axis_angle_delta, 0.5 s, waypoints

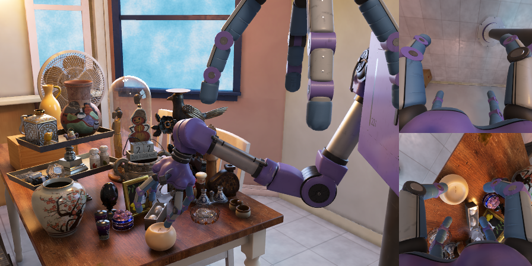R 651 -262 118, 36 0 -93, 54 -82 21, 116, tips 0 -68 179, 68 0 179, 0 68 179, -68 0 179. L 329 364 593, 0 0 -100, 0 -100 0, 195, tips 0 110 179, 110 0 179, 0 -110 179, -110 0 179. Camera 393 825 666, 12 -96 -26, -99 -12 0

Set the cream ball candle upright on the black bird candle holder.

right position: -3.0 2.2 -1.8; rotation: -0.34 0.11 0.93 9.9; gripper: 11.7; thumb: 0.0 -0.1 0.0; index: 0.0 0.0 0.0; middle: 0.0 0.0 0.0; ring: 0.0 0.0 0.0
